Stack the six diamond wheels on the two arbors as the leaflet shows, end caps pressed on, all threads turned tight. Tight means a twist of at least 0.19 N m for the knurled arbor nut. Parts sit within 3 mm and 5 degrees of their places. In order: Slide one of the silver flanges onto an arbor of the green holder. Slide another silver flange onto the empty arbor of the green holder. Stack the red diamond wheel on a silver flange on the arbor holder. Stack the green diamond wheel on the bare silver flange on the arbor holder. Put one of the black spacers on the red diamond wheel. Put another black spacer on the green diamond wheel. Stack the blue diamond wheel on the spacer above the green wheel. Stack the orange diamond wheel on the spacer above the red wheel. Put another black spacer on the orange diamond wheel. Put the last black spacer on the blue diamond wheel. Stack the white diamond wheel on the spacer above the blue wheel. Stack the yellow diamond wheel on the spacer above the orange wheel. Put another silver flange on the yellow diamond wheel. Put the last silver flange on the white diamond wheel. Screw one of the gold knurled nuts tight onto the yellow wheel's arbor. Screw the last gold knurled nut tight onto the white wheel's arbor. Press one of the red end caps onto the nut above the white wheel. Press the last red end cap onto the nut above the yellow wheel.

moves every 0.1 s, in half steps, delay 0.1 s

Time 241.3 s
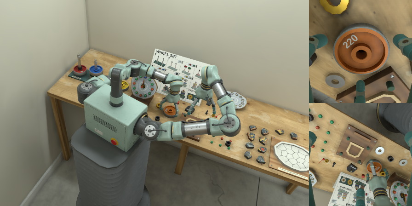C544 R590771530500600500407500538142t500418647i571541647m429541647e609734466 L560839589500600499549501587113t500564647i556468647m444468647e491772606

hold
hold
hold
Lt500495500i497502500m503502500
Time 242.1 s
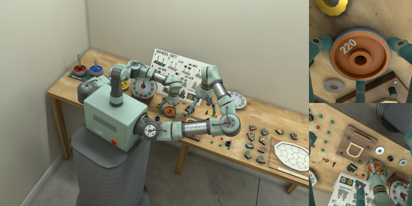C544 R590771530500600500407500538142t500418647i571541647m429541647e609734466 L560842589500600499549501587096t500555647i548472647m451471647e491775605

Lt500501500i492505500m509506500
Lt500491499i483510498m518511498
Lt500483499i475514497m525514497
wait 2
Li476511496
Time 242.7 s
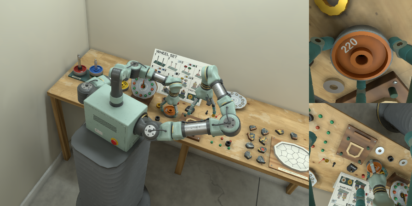C544 R590771530500600500407500538142t500418647i571541647m429541647e609734466 L560843589500600499549501587093t500556647i547475647m453475647e491775605

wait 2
L498482498
L498466498
L498442500
L496424501500496500500
L492398502500492500500
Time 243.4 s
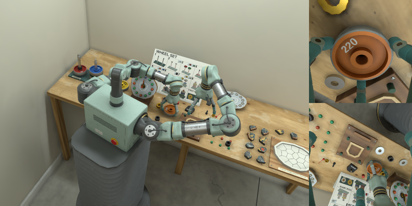C544 R590771530500600500407500538142t500418647i571541647m429541647e609734466 L560839589500600499549500587093t500556647i547475647m453475647e491772606

L484378503500488500500
L473366510500484500500
L459364517500478500500m524510496
L442370526500474500500
